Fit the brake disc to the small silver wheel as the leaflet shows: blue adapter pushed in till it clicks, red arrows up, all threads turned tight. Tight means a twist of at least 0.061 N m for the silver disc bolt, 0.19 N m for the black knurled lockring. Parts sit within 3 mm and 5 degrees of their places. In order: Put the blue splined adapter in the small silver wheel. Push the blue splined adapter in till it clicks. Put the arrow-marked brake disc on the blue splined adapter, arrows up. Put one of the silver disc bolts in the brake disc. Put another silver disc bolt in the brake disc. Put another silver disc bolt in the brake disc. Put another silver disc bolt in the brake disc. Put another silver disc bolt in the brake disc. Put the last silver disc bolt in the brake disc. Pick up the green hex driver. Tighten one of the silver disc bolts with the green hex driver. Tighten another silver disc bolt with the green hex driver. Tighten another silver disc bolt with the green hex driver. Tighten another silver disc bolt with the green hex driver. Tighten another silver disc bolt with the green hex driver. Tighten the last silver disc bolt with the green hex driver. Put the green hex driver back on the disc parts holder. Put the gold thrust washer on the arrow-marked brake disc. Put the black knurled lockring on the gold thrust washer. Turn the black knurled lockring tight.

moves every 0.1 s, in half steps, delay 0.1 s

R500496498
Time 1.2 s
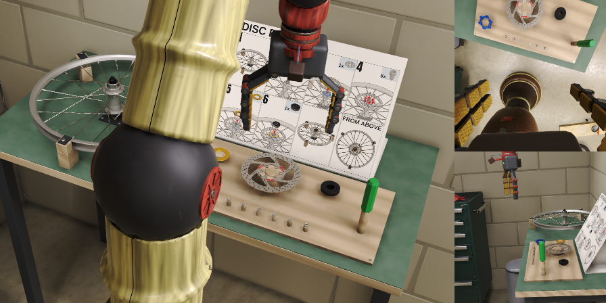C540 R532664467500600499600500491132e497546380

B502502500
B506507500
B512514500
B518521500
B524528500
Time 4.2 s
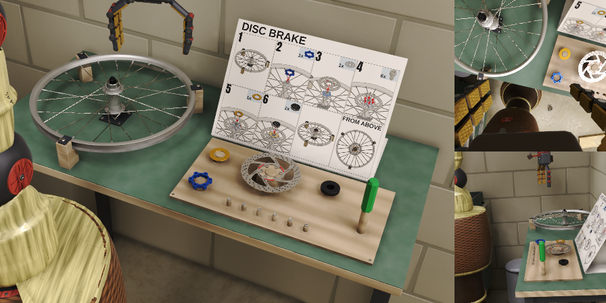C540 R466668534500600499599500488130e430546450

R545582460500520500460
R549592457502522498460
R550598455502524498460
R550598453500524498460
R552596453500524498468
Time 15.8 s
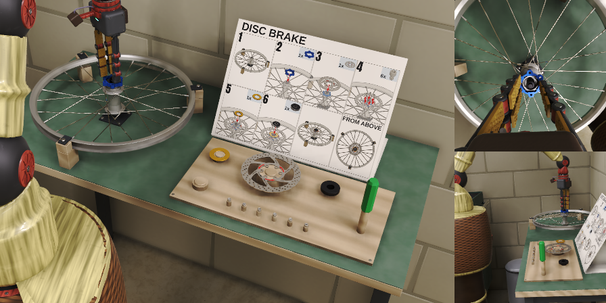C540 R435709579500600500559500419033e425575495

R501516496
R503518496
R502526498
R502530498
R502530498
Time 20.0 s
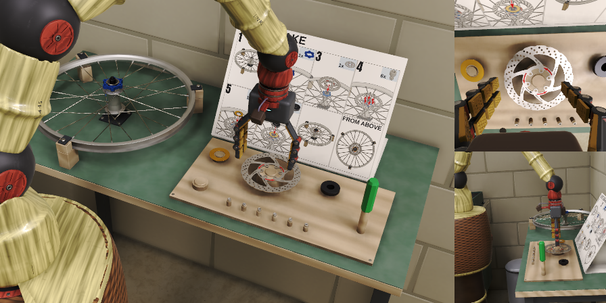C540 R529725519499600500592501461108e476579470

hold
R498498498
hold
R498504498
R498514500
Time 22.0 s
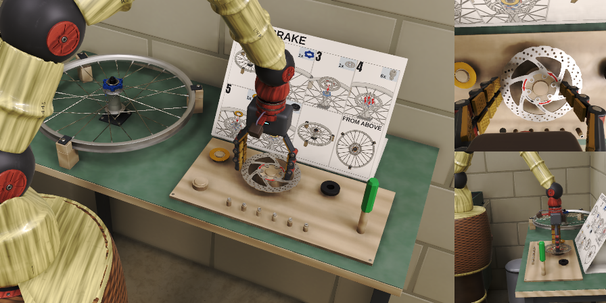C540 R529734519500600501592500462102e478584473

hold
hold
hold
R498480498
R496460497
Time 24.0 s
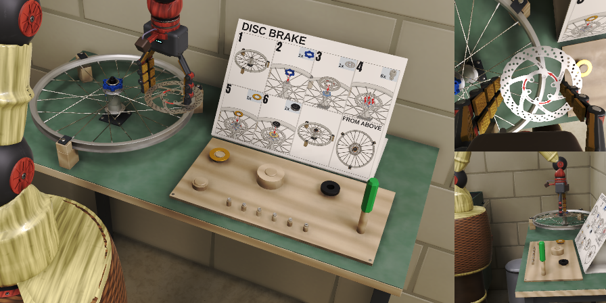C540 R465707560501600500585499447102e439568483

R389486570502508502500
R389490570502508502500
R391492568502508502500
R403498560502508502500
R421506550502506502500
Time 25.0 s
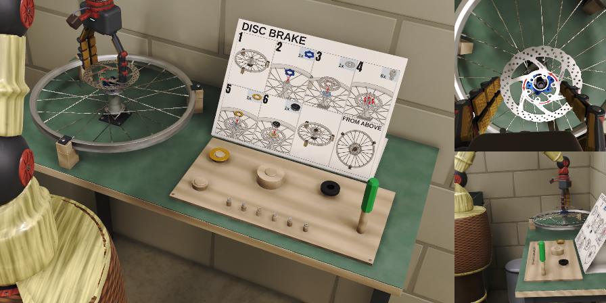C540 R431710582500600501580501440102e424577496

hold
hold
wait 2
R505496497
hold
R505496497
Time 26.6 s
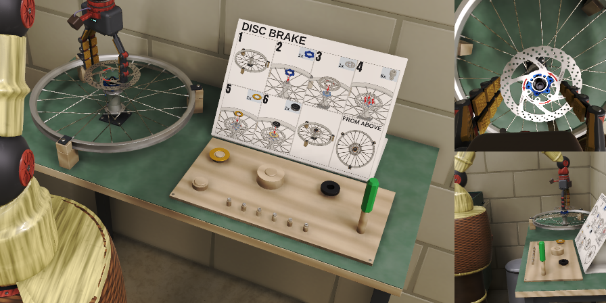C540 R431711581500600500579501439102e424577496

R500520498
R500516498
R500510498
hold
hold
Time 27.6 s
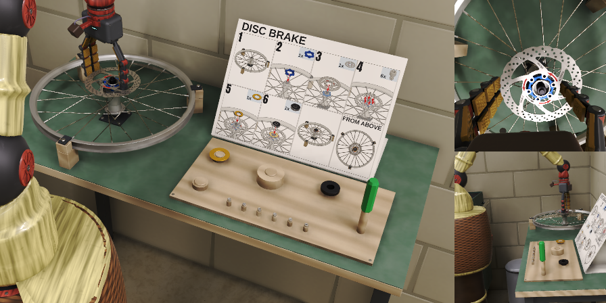C540 R431716582500600500579500438103e424580499

hold
hold
hold
hold
R500480498
R503460496
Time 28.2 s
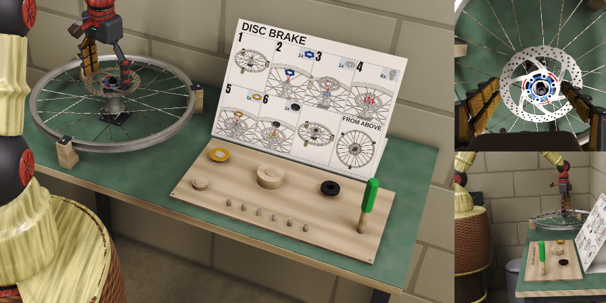C540 R431716581500600500579500438108e424580499

R508436489
R521430476500498500460
R546446452500494500460
R569474426500494500460
R585498407498494500500
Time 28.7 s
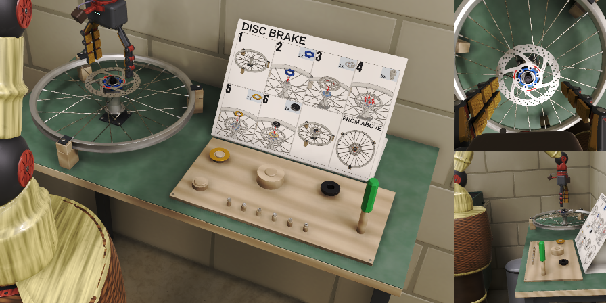C540 R437703575500600501580500440107e425571491

R590504403498492500460
R588510403498492500460
R588514405498492500460
R586520405498492498460
R588522405498492498460
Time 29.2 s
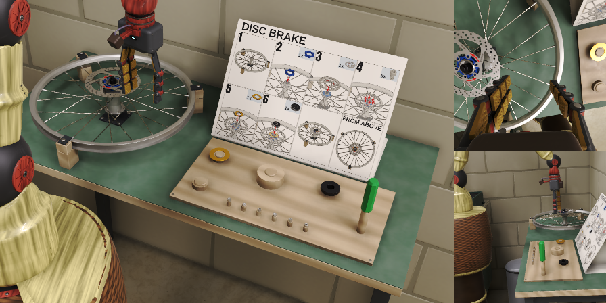C540 R459705552499600501584501446068e435564478

R586522405498492498460
R588522405498492498460
R586524405498492498460
R586526405498492498460
R584530406498492498500
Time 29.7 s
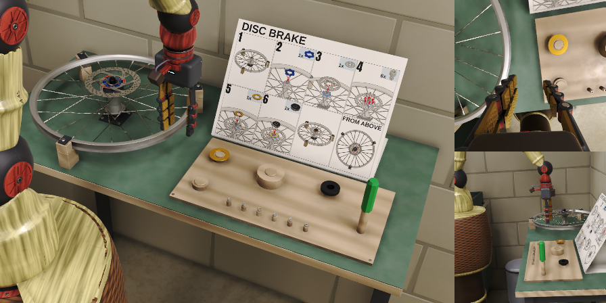C540 R481712528499600501588501452043e446562469

R584532406498492498500
R583536408498494498500
R581536410498494498500
R573534420498494498500
R560532432498494498500
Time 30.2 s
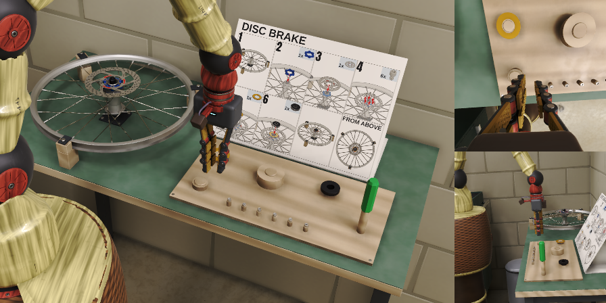C540 R504722503499600501591501458016e462566460

R539530457
R519526477498498498500
R505514493
hold
hold
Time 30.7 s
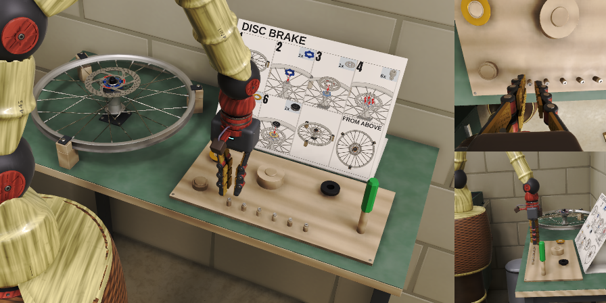C540 R510728497500600500592500460016e467570460

hold
hold
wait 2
R496496499
R494496499
hold
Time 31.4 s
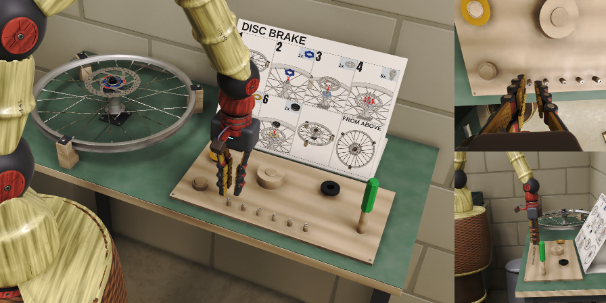C540 R510728497500600500592500460016e467570460

hold
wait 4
R498504500
R498514500
R498520500
R500520498
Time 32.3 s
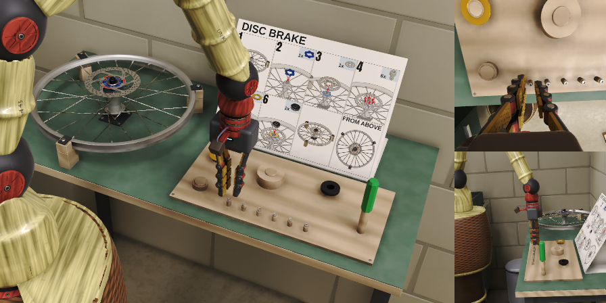C540 R509730497500600500591500460016e468571461

R500518498
R498516498
hold
R498500500
hold
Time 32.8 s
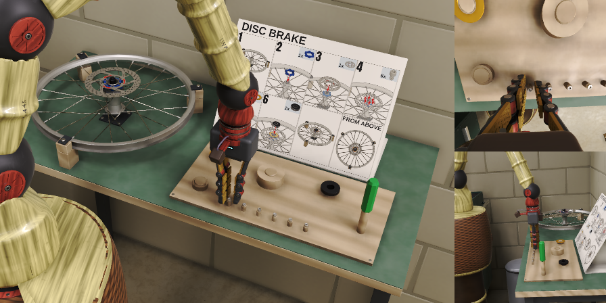C540 R510734497500600500591500460016e470574463

R498496498500500500484
hold
hold
hold
hold
hold
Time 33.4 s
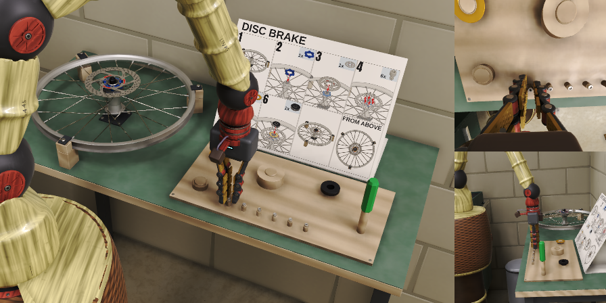C540 R509734497500600500591500460011e470574463

hold
hold
hold
hold
hold
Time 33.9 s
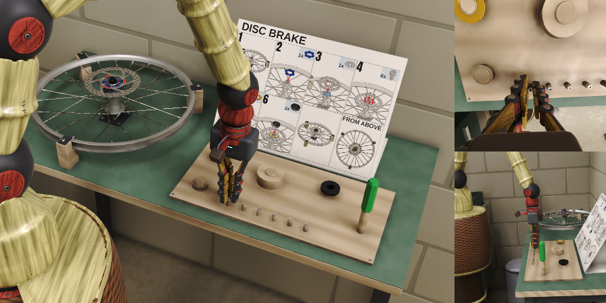C540 R510734497500600500591500460007e470574462

hold
R498486498
R498474498
R498464498
R498468498
R496480499
R498490500
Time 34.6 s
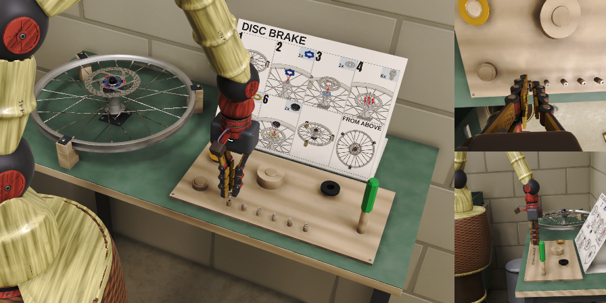C540 R510729497500600500591500460007e467570460

hold
hold
hold
R491482502500504500500
R483468513500514500500
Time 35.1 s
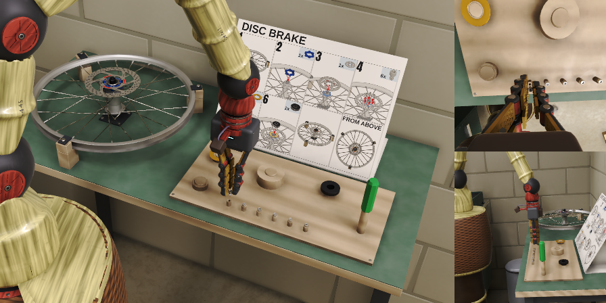C540 R510728498500600500592500460007e467570460

R462460539500534500500
R441464564500556500500
R422464585500574500500
R415462593502582500500
R412462597504586501500
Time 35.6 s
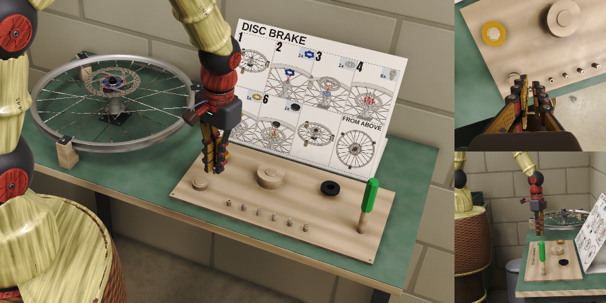C540 R499720509501600499571499430007e458566463

R412462595504588503500
R412464595502588502500
R412464597502588502500
R411468599502588502500
R410470597504588503500
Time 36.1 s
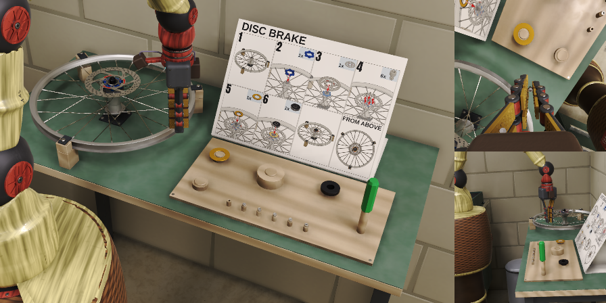C540 R475711536501600499495499400007e442564473

R410472597502588502500
R412470597502588500500
R411472599502588500500
R414474597504588501500
R420480586502580502500
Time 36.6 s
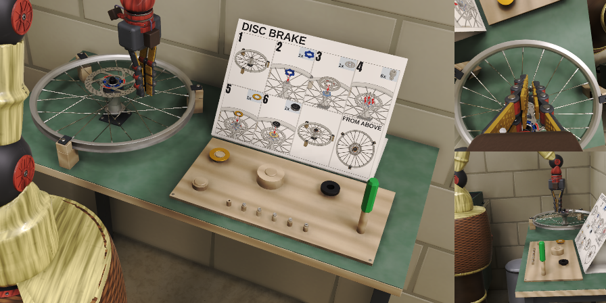C540 R452704562501600499427500432007e432568484

R435486573502566502500
R458506547502544502500
R479524522504524501500
R495534505502510500500
R500530498
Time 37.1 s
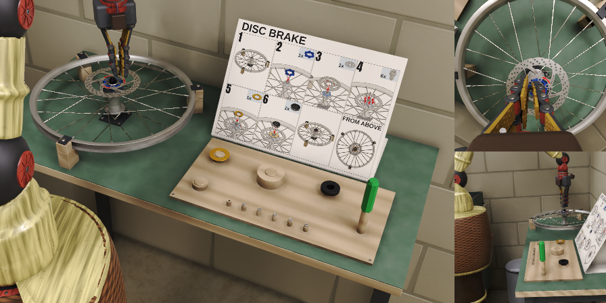C540 R440705575501600499406500467007e427572491

R502516498
R502504498
hold
hold
hold
hold
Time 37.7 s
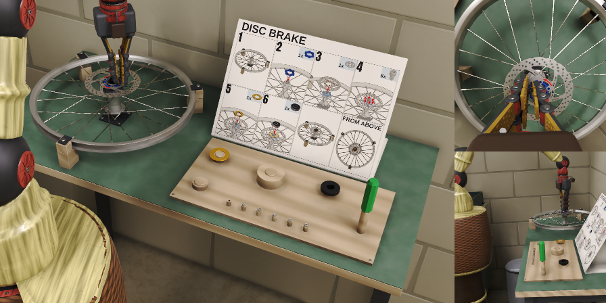C540 R440709575501600499405500468007e428574493

R503498496
hold
R503496494
R503496496
hold
hold
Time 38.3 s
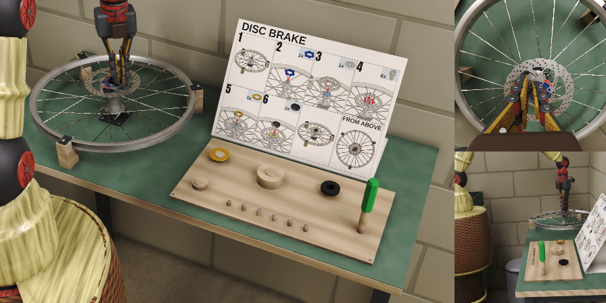C540 R440709575500600499405500468007e428574493

hold
R500496498
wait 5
R501498496
R501500496
R501502496
R500504498
R502506498
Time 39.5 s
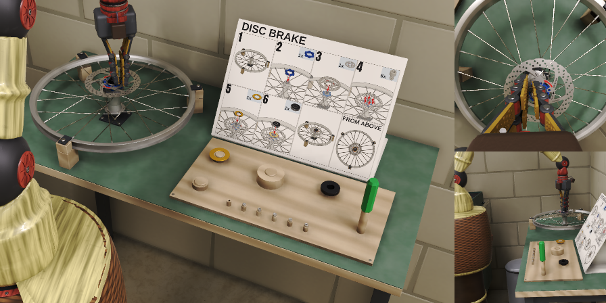C540 R440710575501600499405500468007e428575493

R502506498
R500502498502500500500
hold
R501496496
hold
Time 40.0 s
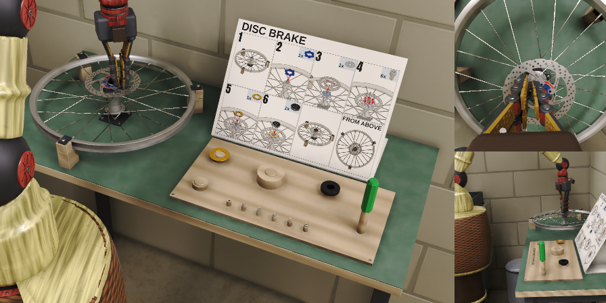C540 R440712575500600500405500468007e428575493

hold
R501496496500500500510
R501496496500500500505
hold
hold
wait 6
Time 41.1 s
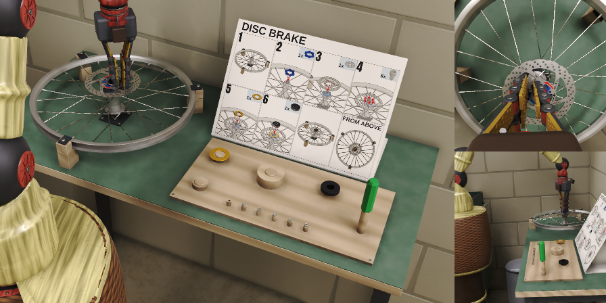C540 R440712575500600500405500468012e428575493

hold
hold
R502480498
R505462495500496500503
R523452476500480500500
R544462450500462500500
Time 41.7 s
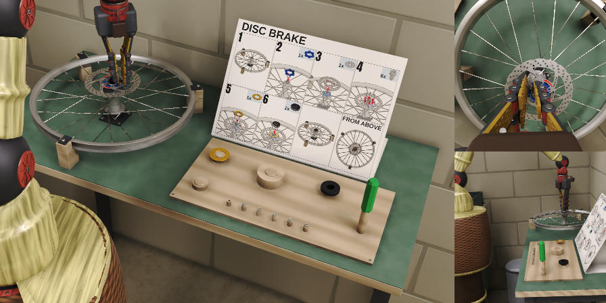C540 R441707574501600500406500466012e428573492

R569484426500442502500
R585506411500426502500
R592520404498420500500
R592522404500418498500
R590522403500418498500
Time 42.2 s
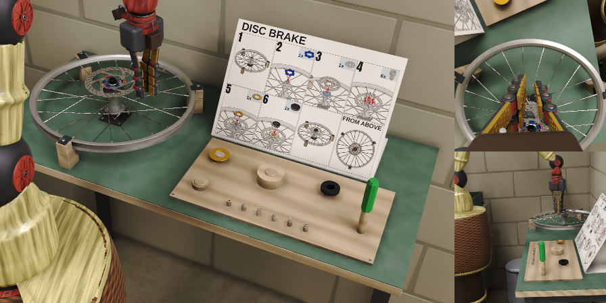C540 R460707555500600500439500421015e435566481

R590522403498418498500
R591522402498420498500
R590522403498420498500
R590524403498418498500
R590524405498418498500
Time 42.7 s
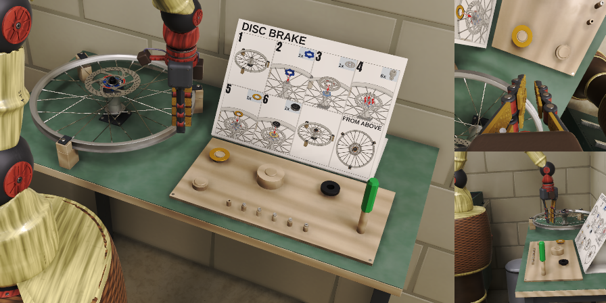C540 R485714528499600501513501401015e449564469

R590526405498420498500
R588528403498420498500
R588528403498418498500
R585526407498420498500e560514477
R578524415498428498500e555516478
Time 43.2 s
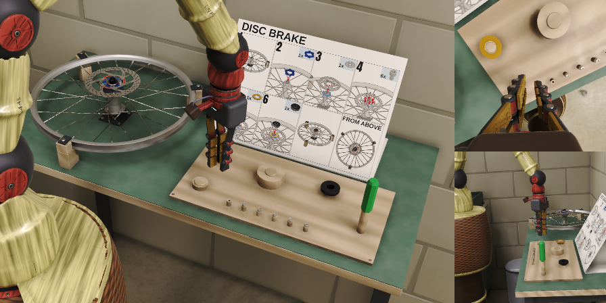C540 R506721507499600501570501428015e460566462

R567522428499440496500
R542526451498460498500
R521522476498478498500
R505514493
hold
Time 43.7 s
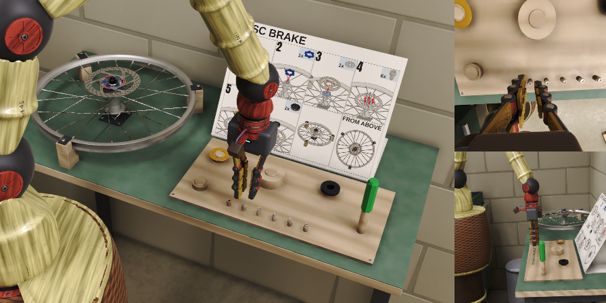C540 R518727494499600500591501459015e471570458

hold
hold
hold
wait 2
R496496499
R496496499
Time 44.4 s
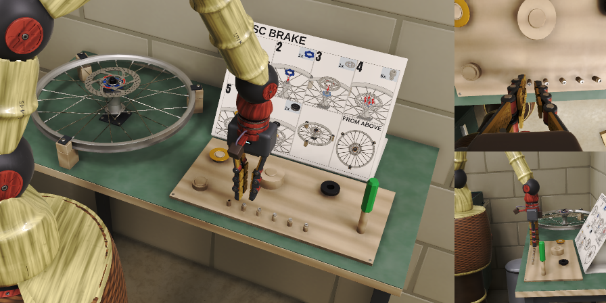C540 R518728494500600500591500459015e471571458

hold
hold
R498506500
R498514500
R498520500
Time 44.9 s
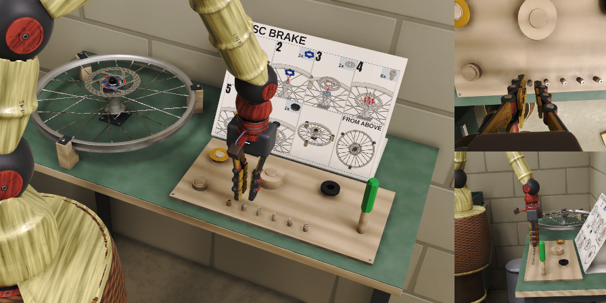C540 R518729494499600500591500459015e472572459

R498518500
R496518497
R496516497
hold
hold
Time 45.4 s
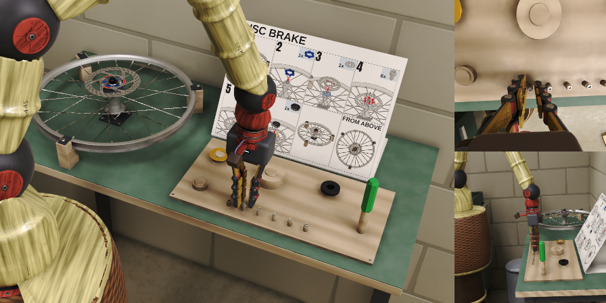C540 R518734494499600500591500459015e474575460

hold
R498498498500498498485
R498498498
R496496497500500500500
hold
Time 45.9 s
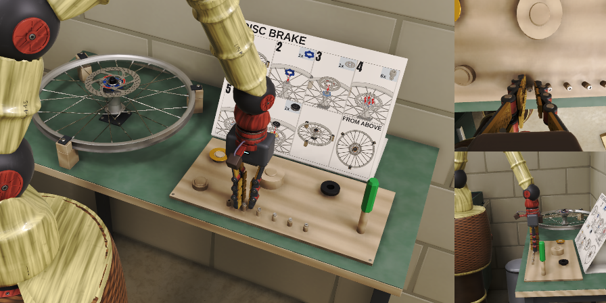C540 R518734494500600500592500460015e474575460

R498496500
hold
hold
hold
hold
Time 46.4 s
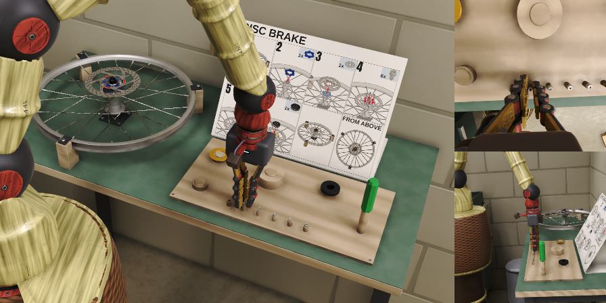C540 R518734494500600500592500460007e474575460

hold
hold
hold
R498484498
R498472498
R498464498
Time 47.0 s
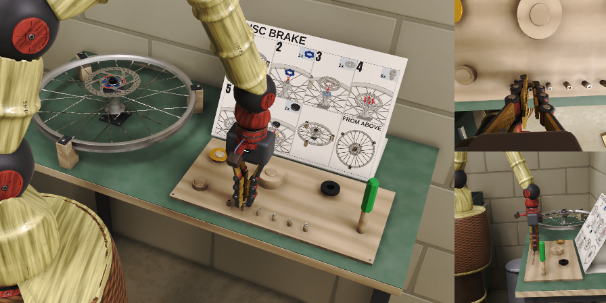C540 R518732494500600500592500460007e473573459

R498468498
R498480498
hold
R498496500
hold
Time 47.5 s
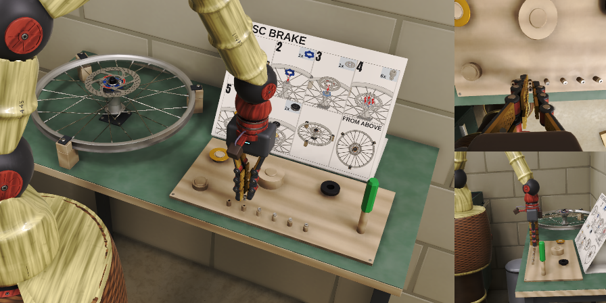C540 R518728494500600500592500460007e471571458

hold
hold
R493482505500502500500
R485468513500506500500
R464462540500518500500
R439468563500528500500
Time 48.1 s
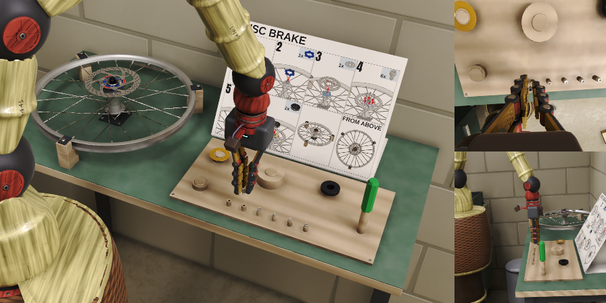C540 R515723498500600500589500455007e467568459

R422470585500538500500
R415470593502542500500
R412468595502544502500
R414466595502542502500
R414466595502542502500
